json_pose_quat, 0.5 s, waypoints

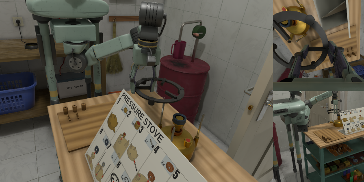R 703 125 241, -1 -1 -100, -34 -94 2, 58. Base. Camera 1225 -196 563, -76 43 -49, 46 89 7
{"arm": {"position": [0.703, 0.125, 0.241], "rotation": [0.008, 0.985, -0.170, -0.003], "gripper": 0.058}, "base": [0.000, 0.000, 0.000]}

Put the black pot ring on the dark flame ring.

{"arm": {"position": [0.792, 0.159, 0.225], "rotation": [-0.002, 0.982, -0.188, -0.001], "gripper": 0.048}}
